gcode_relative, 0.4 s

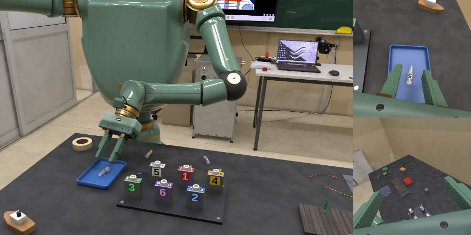R 440 39 554, 48 83 -28, 86 -51 -2, 110. L 452 34 51, 69 -22 -69, -30 -95 1, 36. Camera 1146 332 467, -92 -14 -37, -16 99 3

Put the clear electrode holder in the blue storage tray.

T2 G91 G1 X-17.5 Y5.4 Z54.8 A3.1 B8.5 C0.2 S49.6
